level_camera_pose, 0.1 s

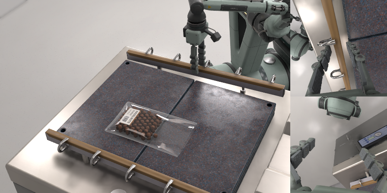R 177 874 1685, 0 100 0, 27 0 -96, 116. L 138 951 1274, 5 100 -3, -50 0 -87, 44. Camera 1049, -4 65 76, 100 6 0
R544718671500600500527500404116 L535738568505600497450500413044

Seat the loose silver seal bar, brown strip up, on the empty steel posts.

L535741568505600497450500413044
